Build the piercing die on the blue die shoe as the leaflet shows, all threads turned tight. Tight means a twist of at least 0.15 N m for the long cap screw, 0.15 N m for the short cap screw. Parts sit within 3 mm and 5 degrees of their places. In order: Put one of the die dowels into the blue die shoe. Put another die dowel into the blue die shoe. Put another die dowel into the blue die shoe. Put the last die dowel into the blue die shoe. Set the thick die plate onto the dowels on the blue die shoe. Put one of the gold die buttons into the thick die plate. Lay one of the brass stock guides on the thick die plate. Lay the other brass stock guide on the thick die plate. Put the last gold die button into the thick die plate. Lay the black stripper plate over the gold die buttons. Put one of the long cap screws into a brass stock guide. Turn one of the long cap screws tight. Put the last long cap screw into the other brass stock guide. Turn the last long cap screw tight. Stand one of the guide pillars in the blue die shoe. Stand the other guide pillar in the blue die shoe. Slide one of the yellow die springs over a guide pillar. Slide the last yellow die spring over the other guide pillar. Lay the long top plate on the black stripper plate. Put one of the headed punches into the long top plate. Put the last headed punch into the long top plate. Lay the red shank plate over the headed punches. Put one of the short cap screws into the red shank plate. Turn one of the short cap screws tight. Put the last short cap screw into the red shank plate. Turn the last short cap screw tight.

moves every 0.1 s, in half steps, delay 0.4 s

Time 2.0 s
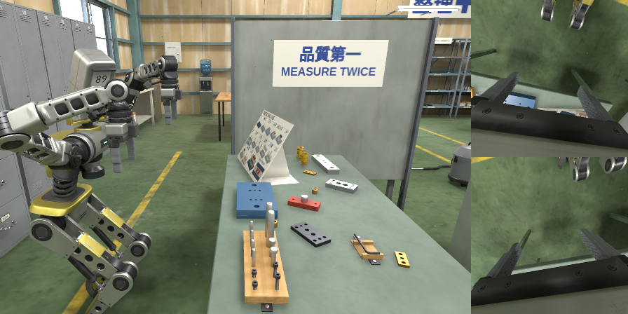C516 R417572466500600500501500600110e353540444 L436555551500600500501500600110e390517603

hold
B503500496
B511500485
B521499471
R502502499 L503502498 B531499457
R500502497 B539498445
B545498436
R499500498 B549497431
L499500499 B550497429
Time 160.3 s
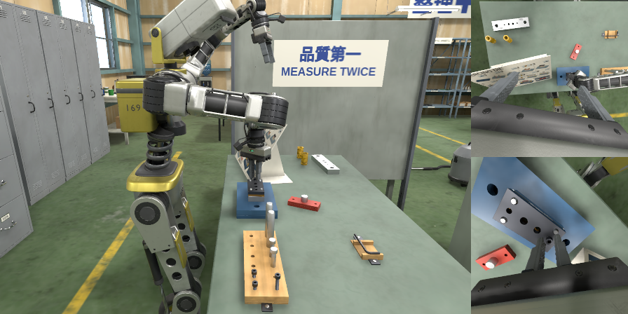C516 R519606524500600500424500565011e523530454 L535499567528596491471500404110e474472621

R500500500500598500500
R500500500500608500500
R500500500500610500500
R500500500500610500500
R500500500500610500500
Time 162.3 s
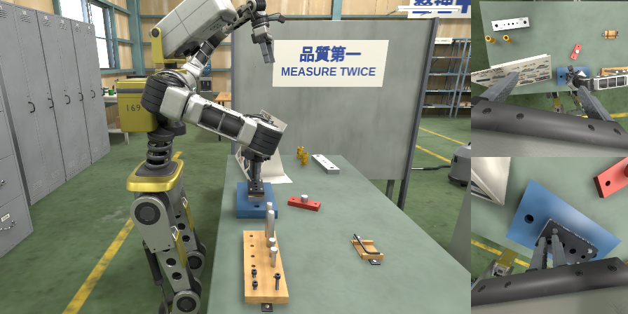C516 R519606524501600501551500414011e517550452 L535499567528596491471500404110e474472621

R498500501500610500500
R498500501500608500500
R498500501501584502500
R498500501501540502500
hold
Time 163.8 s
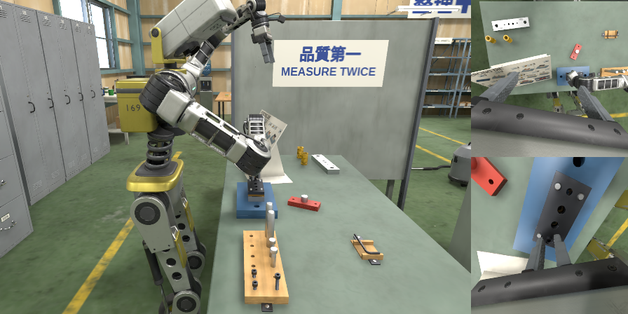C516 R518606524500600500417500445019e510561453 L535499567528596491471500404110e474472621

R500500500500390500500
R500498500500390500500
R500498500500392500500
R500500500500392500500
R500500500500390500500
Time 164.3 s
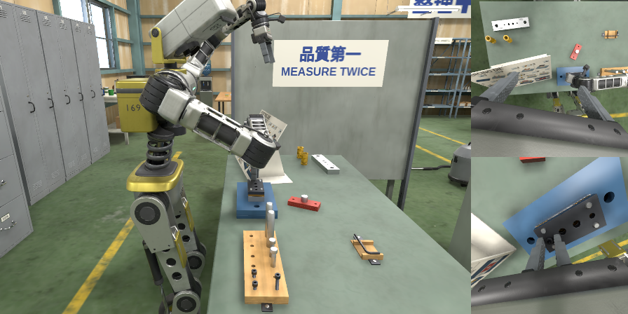C516 R518606524500600500487500401019e515553452 L535499567528596491471500404110e474472621

R500500500500390500500
R500500500500390500500
R500500500500390500500
R500498500500392500500
R498498501500392500500
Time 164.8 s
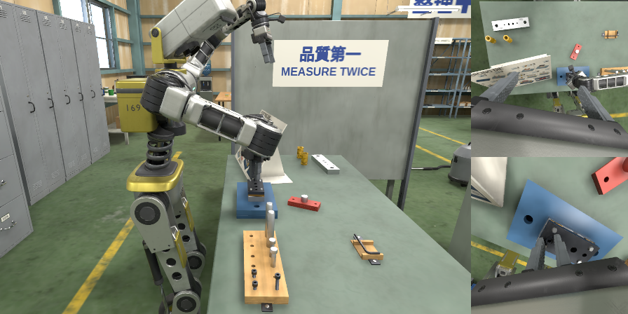C516 R519606524500600500585500448019e518546452 L535499567528596491471500404110e474472621

R500500500500390500500
R500500500500390500500
R500500500500392500500
R500500500498392501500
R502500499500390500500
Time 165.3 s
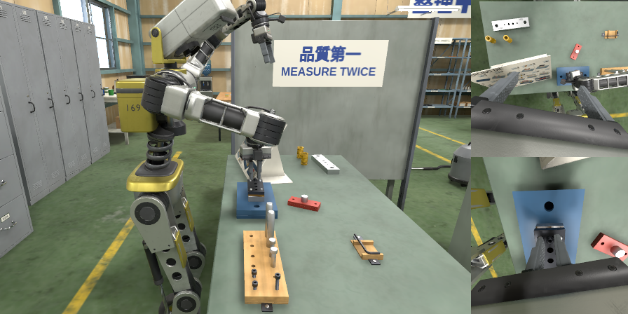C516 R518606524500600500593499537019e521539452 L535499567528596491471500404110e474472621

R500500500500390500500
R500500500500390500500
R500498500500390500500
R500498500500392500500
R498500501500398500500
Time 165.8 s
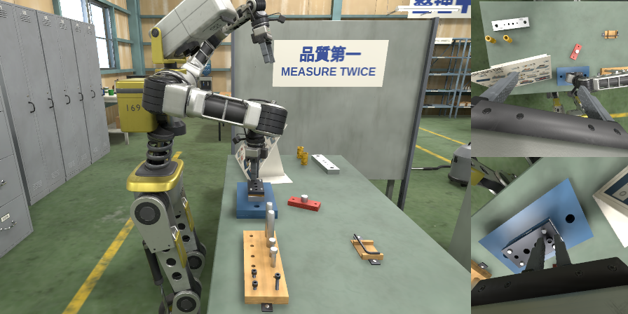C516 R519606524500600500514500599019e522534454 L535499567528596491471500404110e474472621

R500500500500436500500
hold
hold
R500500500500500500482
hold
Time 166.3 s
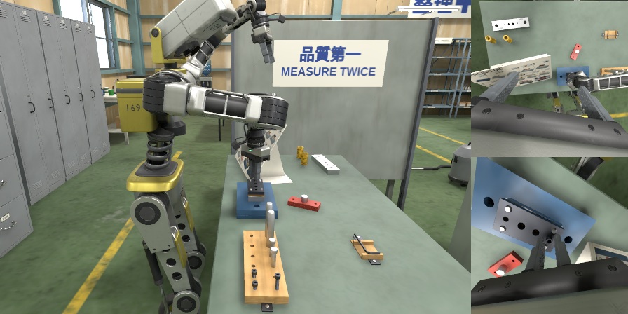C516 R518606524500600500426500568019e523530454 L535499567528596491471500404110e474472621

hold
hold
R500500500500508500500
R500500500500546500500
R500500500500588500500
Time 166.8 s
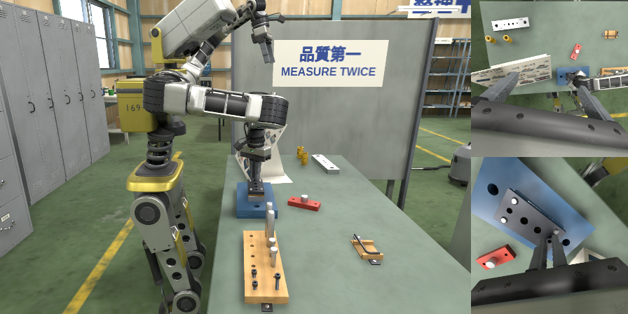C516 R519606524500600500424500565011e523530454 L535499567528596491471500404110e474472621

R500500500500606500500
R500500500500608500500
R500500500500610500500
R500500500500610500500
R500500500500610500500
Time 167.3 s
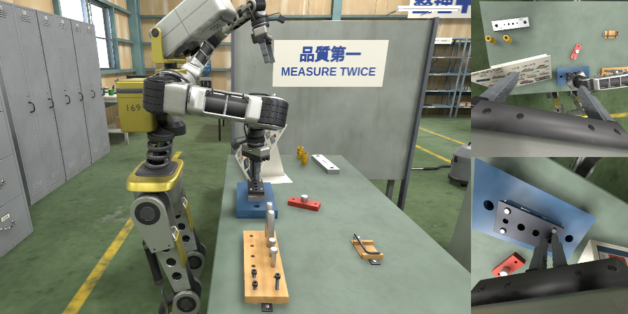C516 R519606524500600500459500591011e522532454 L535499567528596491471500404110e474472621

R500500500500610500500
R500500500500610500500
R499500498500608500500
R499500498500608500500
R499500498500610500500
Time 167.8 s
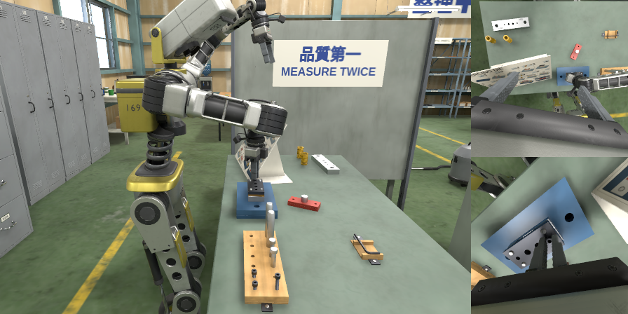C516 R519606524500600500558500581011e521537453 L535499567528596491471500404110e474472621

R499500498500610500500
R497500499500610500500
R497502499500610500500
R497502499500608500500
R497502499500608500500
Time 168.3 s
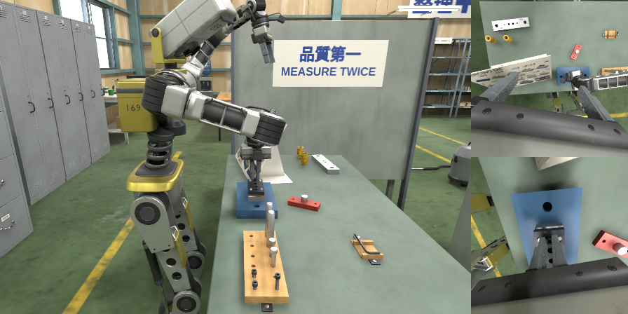C516 R519606524500600500600500491011e519543452 L535499567528596491471500404110e474472621

R497502499500608500500
R497502499500610500500
R497502499501610502500
R497502499501608502500
R498502501500608500500e481536505
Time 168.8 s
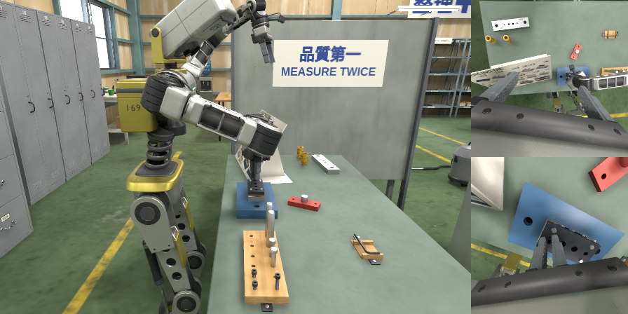C516 R519606524501600500542500409011e517550452 L535499567528596491471500404110e474472621

R498502501500610500500
R498502501501602502500
R498502501501562502500
R498502501500522500500
hold
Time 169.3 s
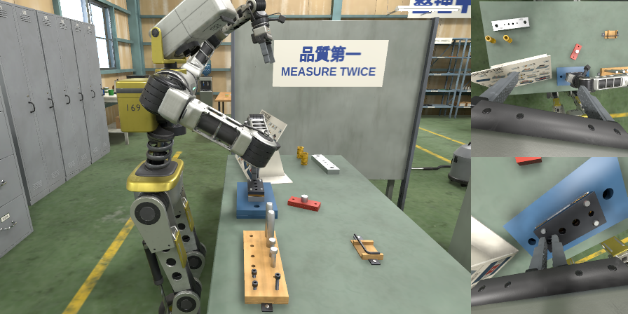C516 R519606524501600500443500418011e512558452 L535499567528596491471500404110e474472621

hold
R498502501500498500510
R498502501500498500508
hold
hold
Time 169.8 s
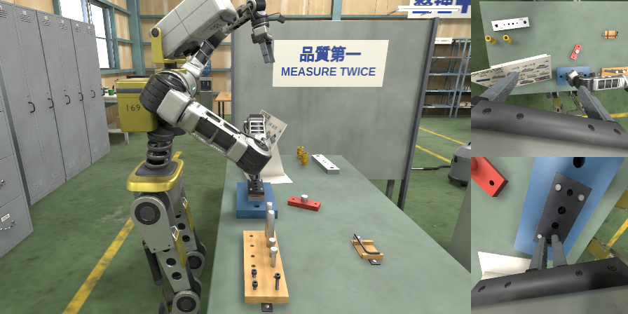C516 R519606524500600500416500446011e511561453 L535499567528596491471500404110e474472621

R500498500500492500500
R500498500500454500500
R500500500500412500500
R500500500500394500500
R500500500500392500500
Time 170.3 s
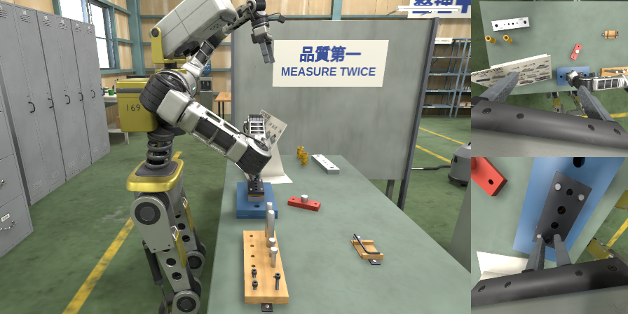C516 R518606524500600500417500445019e511561453 L535499567528596491471500404110e474472621

R500500500500392500500
R500500500500390500500
R500500500500390500500
R500500500500392500500
R500498500500392500500
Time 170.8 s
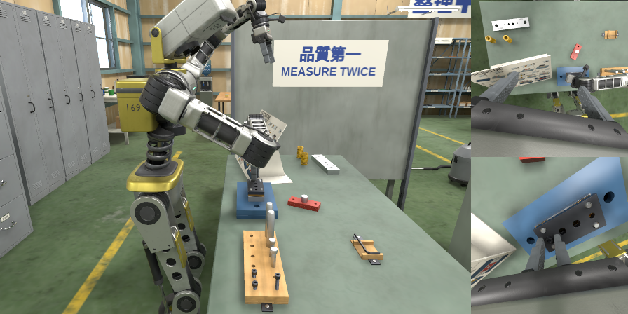C516 R518606524501600500487500401019e515553452 L535499567528596491471500404110e474472621

R500498500500390500500
R501500502500390500500
R500500500500390500500
R500500500500390500500
R500500500498392501500
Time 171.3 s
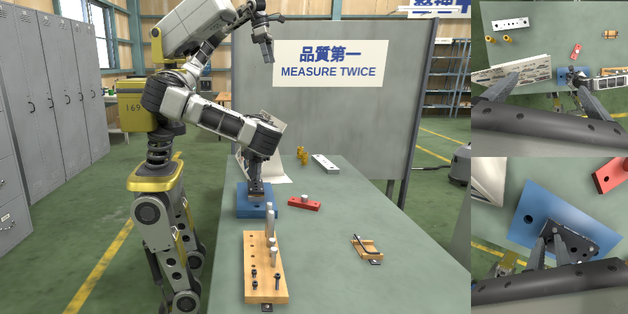C516 R518606524501600500579500439019e518545452 L535499567528596491471500404110e474472621

R500500500500392500500
R500500500500390500500
R500500500500390500500
R500500500500390500500
R500500500500392500500
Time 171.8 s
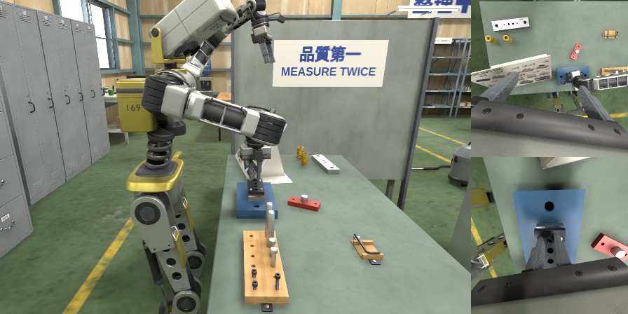C516 R518606524500600500588500547019e521539453 L535499567528596491471500404110e474472621

R500500500500392500500
R500500500500390500500
R500500500498390501500
R500500500498390501500
R500500500500398500500
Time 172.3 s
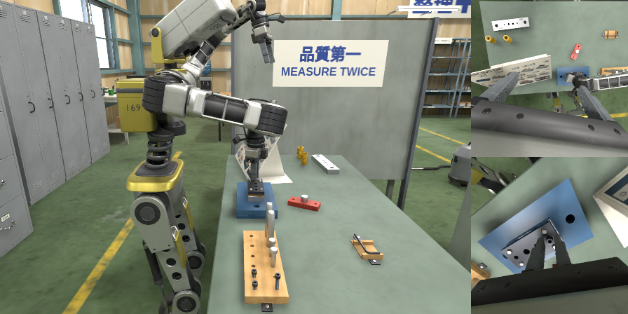C516 R518606524500600500515500599019e522534454 L535499567528596491471500404110e474472621

R500498500500438500500
R500498500500478500500
hold
R500500500500500500482
hold
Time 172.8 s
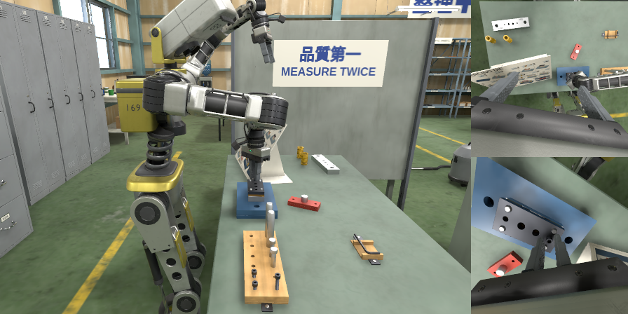C516 R518606524500600500426500568019e523530455 L535499567528596491471500404110e474472621

hold
hold
R498500501500508500500
R498502501500548500500
R498502501500588500500
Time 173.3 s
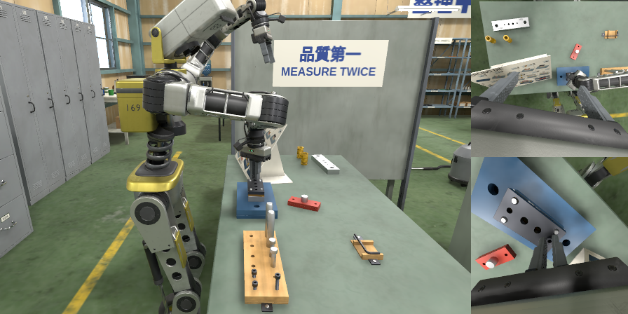C516 R519606524500600500423500564011e523530455 L535499567528596491471500404110e474472621

R500502500500606500500
R500502500500610500500
R500502500502610499500
R500502500502610499500
R500502500500610500500
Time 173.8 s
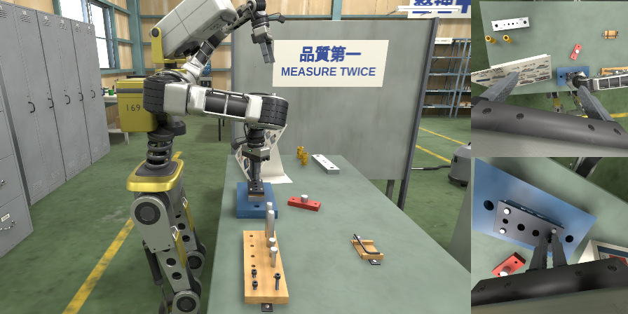C516 R519606524500600500459500591011e522532454 L535499567528596491471500404110e474472621

R500502500501610502500
R500502500501608502500
R500502500500608500500
R499502498500610500500
R499502498500610500500
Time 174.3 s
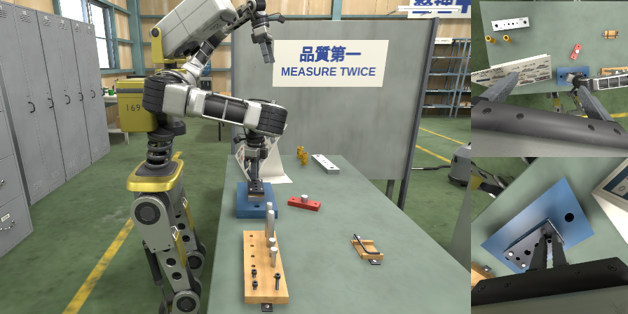C516 R519606524500600500567500575011e521537453 L535499567528596491471500404110e474472621

R499502498500610500500
R497502499500610500500
R497502499500608500500
R497502499500608500500
R497502499500610500500
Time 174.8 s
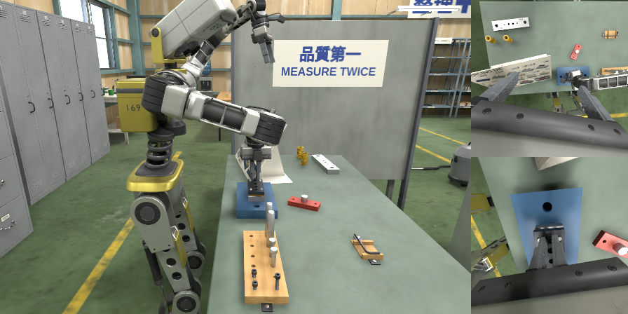C516 R519606524500600500600500491011e519543452 L535499567528596491471500404110e474472621

R497502499501610502500
R497502499501608502500
R497502499501608502500
R497502499501610502500
R498502501500610500500
